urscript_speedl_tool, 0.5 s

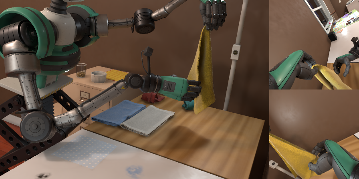R 221 290 946, 66 17 73, 75 0 -67, 31, tips 15 24 124, 21 70 125, 4 70 125, -13 71 122, -27 73 109. L 266 99 1004, 4 94 -33, -9 34 94, 0, tips 16 -42 123, 20 -58 125, 4 -54 123, -13 -53 122, -28 -55 109. Base. Camera 670, 2 33 94, 100 -7 0

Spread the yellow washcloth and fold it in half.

speedl(in_tool([0.000, 0.000, 0.000, 0.00, 0.00, 0.00]), a=5) # right
rq_move(172) # right
set_thumb([0.000, 0.000, 0.000]) # right
set_index([0.000, 0.000, 0.000]) # right
set_middle([0.000, 0.000, 0.000]) # right
set_ring([0.000, 0.000, 0.000]) # right
set_little([0.000, 0.000, 0.000]) # right
speedl(in_tool([0.000, 0.000, 0.000, 0.00, 0.00, 0.00]), a=5) # left
rq_move(255) # left
set_thumb([0.000, 0.000, 0.000]) # left
set_index([0.000, 0.000, 0.000]) # left
set_middle([0.000, 0.000, 0.000]) # left
set_ring([0.000, 0.000, 0.000]) # left
set_little([0.000, 0.000, 0.000]) # left
set_base([0.000, 0.000, 0.000])
